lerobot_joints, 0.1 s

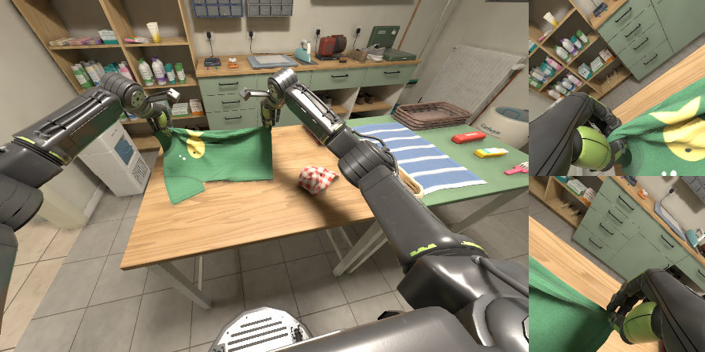R joints 78 17 -52 59 39 -76 30, 711 -156 124, 9 -1 -100, 100 0 9, 0, tips 15 47 122, 23 58 125, 4 57 125, -12 52 122, -27 54 109. L joints 90 28 -77 60 61 -66 35, 710 201 134, 9 0 -100, -100 0 -9, 1, tips 17 -43 122, 21 -60 125, 4 -59 125, -13 -54 122, -27 -56 109. Torso joints 300. Base. Head -12 45. Camera 104 -17 471, 69 -15 -71, -21 -98 0
{"right_j1.pos": 78.5, "right_j2.pos": 17.3, "right_j3.pos": -51.5, "right_j4.pos": 58.8, "right_j5.pos": 38.9, "right_j6.pos": -76.1, "right_j7.pos": 29.5, "right_grip.pos": 0, "right_thumb_x.pos": 15.4, "right_thumb_y.pos": 46.6, "right_thumb_z.pos": 121.6, "right_index_x.pos": 22.6, "right_index_y.pos": 58.3, "right_index_z.pos": 125.1, "right_middle_x.pos": 4.2, "right_middle_y.pos": 56.5, "right_middle_z.pos": 124.5, "right_ring_x.pos": -12.1, "right_ring_y.pos": 51.9, "right_ring_z.pos": 121.7, "right_little_x.pos": -27.2, "right_little_y.pos": 54.1, "right_little_z.pos": 109.1, "left_j1.pos": 90.5, "left_j2.pos": 27.6, "left_j3.pos": -77.1, "left_j4.pos": 59.9, "left_j5.pos": 60.7, "left_j6.pos": -65.6, "left_j7.pos": 34.5, "left_grip.pos": 1, "left_thumb_x.pos": 16.6, "left_thumb_y.pos": -43.0, "left_thumb_z.pos": 122.0, "left_index_x.pos": 21.2, "left_index_y.pos": -59.5, "left_index_z.pos": 125.5, "left_middle_x.pos": 3.5, "left_middle_y.pos": -58.7, "left_middle_z.pos": 124.5, "left_ring_x.pos": -12.5, "left_ring_y.pos": -53.7, "left_ring_z.pos": 121.9, "left_little_x.pos": -27.4, "left_little_y.pos": -55.5, "left_little_z.pos": 109.5, "t1.pos": 299.7, "forward.pos": 0.0, "left.pos": 0.0, "turn_left.pos": 0.0, "pan.pos": -11.9, "tilt.pos": 45.0}

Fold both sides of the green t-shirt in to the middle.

{"right_j1.pos": 79.2, "right_j2.pos": 17.8, "right_j3.pos": -51.0, "right_j4.pos": 60.3, "right_j5.pos": 37.5, "right_j6.pos": -74.8, "right_j7.pos": 30.3, "right_grip.pos": 0, "right_thumb_x.pos": 19.8, "right_thumb_y.pos": 71.1, "right_thumb_z.pos": 107.5, "right_index_x.pos": 20.1, "right_index_y.pos": 40.0, "right_index_z.pos": 117.2, "right_middle_x.pos": 4.7, "right_middle_y.pos": 47.4, "right_middle_z.pos": 120.4, "right_ring_x.pos": -12.1, "right_ring_y.pos": 51.8, "right_ring_z.pos": 121.7, "right_little_x.pos": -27.1, "right_little_y.pos": 54.0, "right_little_z.pos": 109.1, "left_j1.pos": 91.6, "left_j2.pos": 28.1, "left_j3.pos": -76.5, "left_j4.pos": 61.2, "left_j5.pos": 58.6, "left_j6.pos": -64.6, "left_j7.pos": 35.5, "left_grip.pos": 0, "left_thumb_x.pos": 19.5, "left_thumb_y.pos": -69.7, "left_thumb_z.pos": 108.0, "left_index_x.pos": 20.0, "left_index_y.pos": -40.6, "left_index_z.pos": 118.0, "left_middle_x.pos": 4.6, "left_middle_y.pos": -50.6, "left_middle_z.pos": 121.0, "left_ring_x.pos": -12.5, "left_ring_y.pos": -53.2, "left_ring_z.pos": 121.8, "left_little_x.pos": -27.3, "left_little_y.pos": -55.5, "left_little_z.pos": 109.5, "t1.pos": 299.8, "forward.pos": 0.0, "left.pos": 0.2, "turn_left.pos": 0.0, "pan.pos": -12.0, "tilt.pos": 45.0}
